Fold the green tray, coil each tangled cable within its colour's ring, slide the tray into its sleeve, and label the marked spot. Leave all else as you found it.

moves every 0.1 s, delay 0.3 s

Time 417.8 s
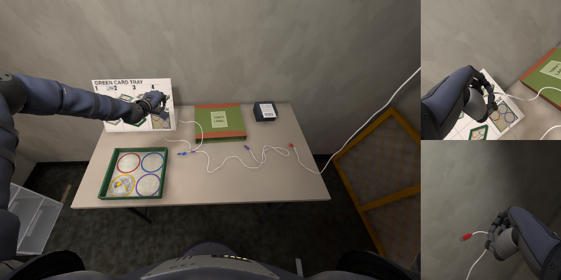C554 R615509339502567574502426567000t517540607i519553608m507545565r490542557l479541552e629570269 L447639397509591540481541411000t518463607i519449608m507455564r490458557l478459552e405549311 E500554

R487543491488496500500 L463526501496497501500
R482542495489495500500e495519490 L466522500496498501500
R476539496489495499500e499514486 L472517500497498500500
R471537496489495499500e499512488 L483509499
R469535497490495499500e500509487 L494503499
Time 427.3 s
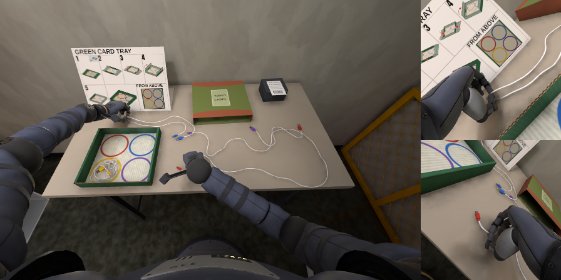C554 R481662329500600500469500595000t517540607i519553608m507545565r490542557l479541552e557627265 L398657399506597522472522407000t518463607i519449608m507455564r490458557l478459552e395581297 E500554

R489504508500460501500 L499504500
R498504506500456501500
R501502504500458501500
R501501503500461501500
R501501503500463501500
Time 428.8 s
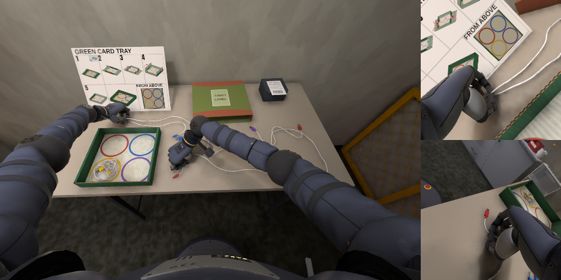C554 R471666335500600500418500442000t518540607i519553608m507545565r490542557l479541552e546597304 L396662400506598519472519406000t518463607i519449608m507455564r490458557l478459552e406585302 E500554

hold
hold
Lt500495498
Rt500503497i500498498m500500501r500500501l500500501 Lt500497498i500502498m500501502r500500501l501501501
Rt500497498i500503499m500501504r500499502l500500503 Lt500502499i499494499m500499504r500502503l500501502
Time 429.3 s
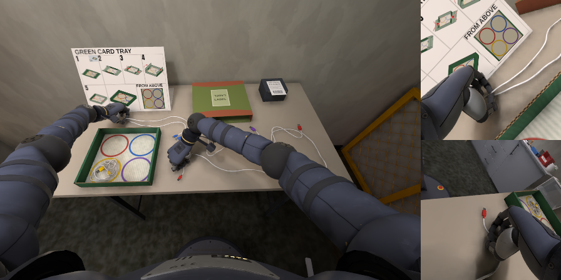C554 R471666335499600500423499437000t518540607i519553608m507545565r490542557l479541552e544597304 L396662400506598519472520406000t518463607i519449608m507455564r490458557l478459552e406585302 E500554

Rt500492501i499508500m500500505r500498506l501498506 Lt500507501i499488499m500500505r500502507l501502506
Rt500492501i499509501r500499504 Lt500508500i499487500r500501504l500501504
Rt500493501i499509501m500500503l500499504 Lt500506501m500500503r500500502
Ri499506501r500500502 Lt500502500m499501505r500500502l500500502
Rt500497500i499504501m500499504l500500502
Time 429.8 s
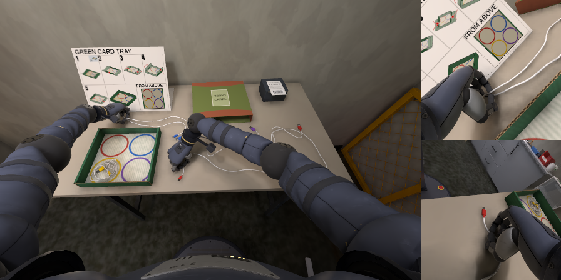C554 R471666335500600500423500437000t518538606i519555606m507545568r490541560l479540555e545597304 L396662400506598519472519406001t518465606i519443607m507455568r490460561l479460555e406585302 E500554

Rr500500502 Lm500501503r500500502
Rt500500499i500501500r500500502 Li500501500r500500502l500500501
Rt500504499i500497499m500500499r500500499l500500498
Rm500500497r500500497l501500497
hold
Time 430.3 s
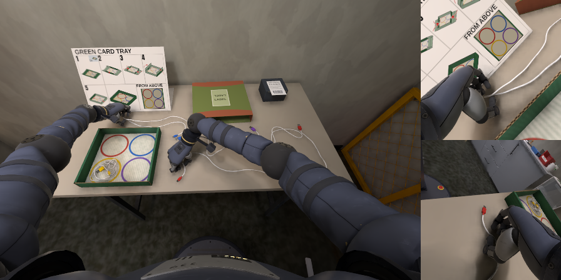C554 R471666335500600500423500437008t517531606i518563607m507544573r490540565l479539560e545597304 L396662400506598519472519406010t518471607i518434608m506457574r490460565l478461559e406585302 E500554

Ri500498500m500500497r500500497l501500497
Rt500497501i500501501m499500503r500500502l500500502
Rt500497501i500502502m499500502r499501503l500500502
Rm500500502
Ri499502502m500500502r500500502l500500502
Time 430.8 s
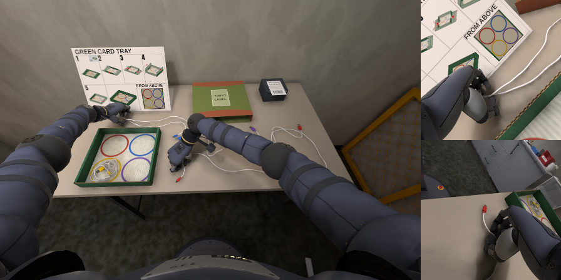C554 R471666335500600500422500437002t517535605i518560606m507544570r491540561l479539556e545597304 L396662400506598519472519406010t518471607i518435608m506457574r490460566l478461559e406585302 E500554

Rl500500501
R500496500500501500500t500501500i499500501 L500492500t499508500i499492500
R501489500500503500500t500504499i500497499m500500498r500500498l500500498e511493507 L500479500500501500500t498513502i498487500
R509482501500510499500i501496498m500500497r500500497e530493508 L501465497500504500500
R522478500500521499500i501496498m500500497l501500497e554498504 L507455490499508500500t499506500
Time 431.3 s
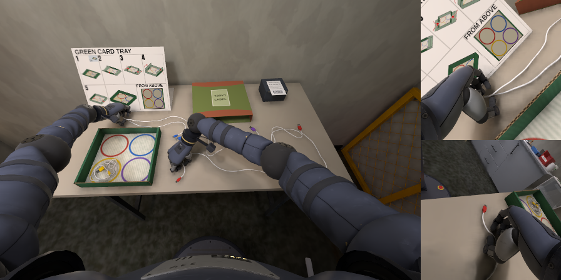C554 R471666335500600500422500437005t517532606i518561608m506543574r490540566l479539560e545597304 L396661400506598519472519406010t518471607i518435608m506457574r490460566l478461559e404584301 E500554

R536480499500530500500t500499500i500500501m500500502r500500502l500500501 L515457479498516501500
R547486499500534501500t500501500i500499500m500500501r500500501l500500501 L525469467495527503500
R551493499500535501500t500498501i499502501m500500502r500500502l500500502e570506477 L532483459493536504500
R551497499500535501500m500501502r500500502 L534490457492540505500
R550501498499534500500 L534494456493541506500
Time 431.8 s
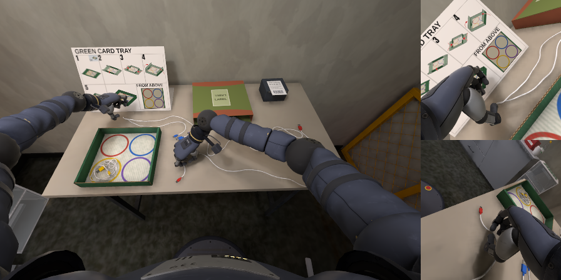C554 R480657335501600500408501461000t517536605i519558607m506543571r490540563l479539557e566595305 L399644396507598517460518410029t516484608i516422608m506457574r490460566l478461559e388571294 E500554

R550505498499532500500 L535495456496541506500
R546509498500529500500 L536496455497540504500
R538511498500524500500 L537498455498540502500e499496499
R525508499500515500500 L538500456499539501500e501497502
R511504500500507500500 L538501458499538500500e503500503
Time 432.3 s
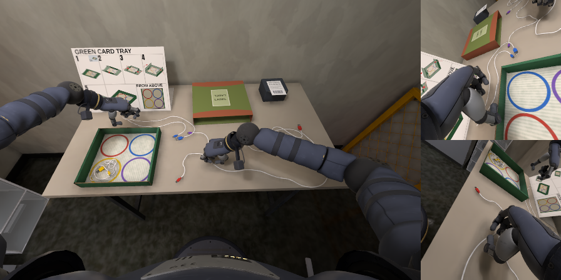C554 R507657334500600500403500522003t517534606i518560608m506544574r490540566l479539559e598597290 L415639373502600502410503456029t516484607i516422608m506457574r490460566l478461559e382566290 E500554

R502501500 L538503458499537499500e506502507
L539504458499537499500
L537504461499534499500
L533505466500529500500
L523504477500520499500
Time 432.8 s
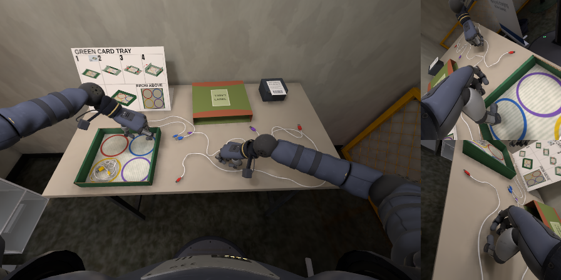C554 R518660334500600501411499546003t517534606i518560608m506544574r490540566l479539559e607598282 L434638349499600500403499523029t516484607i516422608m506457574r490460566l478461559e382565291 E500554

L510502490499510499500
L502500498
L500500500
hold
R501500499500505500500 L506504497500508500500
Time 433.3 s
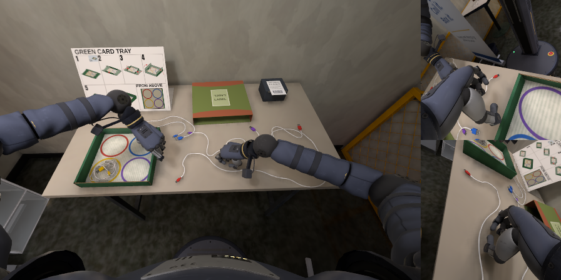C554 R518660334500600500411500546003t517534606i518560608m506544574r490540566l479539559e606598282 L448640335500600500423500563029t516484607i516422608m506457574r490460566l478461559e386567295 E500554

R502502497500515500500 L516511491501524501500e519503517
R503504494499525500500 L526518484502539501500e532506526
R505504492500535500500 L532523481502549501500e542510529
R505504491500539500500 L534528478502554501500e548514528
R504504491500540500500 L533531476503556501500e550515524
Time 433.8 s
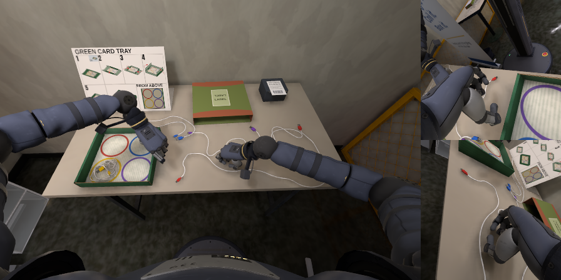C554 R519660333500600500418500558003t517534606i518560608m506544574r490540566l479539559e607601277 L453643332500600501439499579029t516484607i516422608m506457574r490460566l478461559e394569301 E500554

R503503493501531500500 L528530478503551500500e545513518
R501501496501515500500 L521527482502541500500e537511512
R500500499500504499500 L514519488501527500500
L507509494501512500500
L501502499500503500500
